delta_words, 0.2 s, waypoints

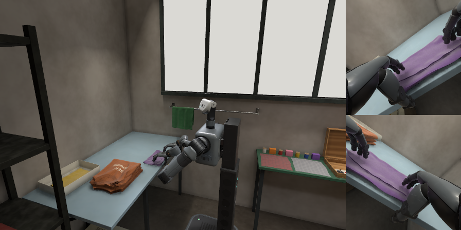R -49 860 1751, -30 95 -2, -90 -28 32, 84, tips 17 -4 124, 28 97 125, 6 97 125, -17 97 121. L -123 857 1577, -27 95 16, 90 31 -32, 84, tips 17 4 123, 28 -97 125, 6 -97 125, -17 -97 121. Base. Camera 1680, 0 26 97, 100 1 0

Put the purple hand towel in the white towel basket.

R left 1 down 9 away 1 tipleft 3 close 1t499501500i500500500m500499500r500500500 L left 1 down 10 tipaway 1 tipleft 2 close 1t500500500i500501500m500501500r500501500 B500500500
